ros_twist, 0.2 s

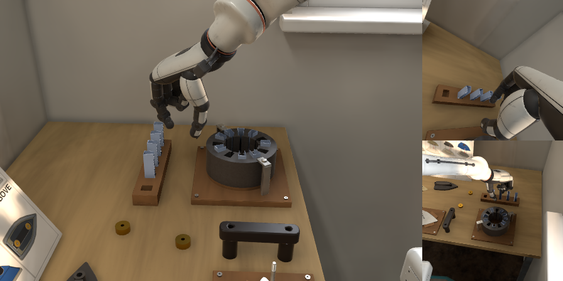R 543 -411 126, -6 -15 -99, 81 -59 5, 24, tips 21 35 177, 22 99 178, 9 62 105, -14 57 94, -30 55 84. Base. Camera 551 370 518, -8 -87 -48, -100 8 1

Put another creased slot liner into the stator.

twist: {linear: {x: 0.094, y: 0.050, z: -0.002}, angular: {x: -0.13, y: 0.03, z: 0.73}}
gripper: {position: 0.024}
thumb: {thumb_x: 0.000, thumb_y: 0.000, thumb_z: 0.000}
index: {index_x: 0.000, index_y: 0.000, index_z: 0.000}
middle: {middle_x: 0.000, middle_y: 0.000, middle_z: 0.000}
ring: {ring_x: 0.000, ring_y: 0.000, ring_z: 0.000}
little: {little_x: 0.000, little_y: 0.000, little_z: 0.000}
cmd_vel: {linear: {x: 0.000, y: 0.000}, angular: {z: 0.00}}
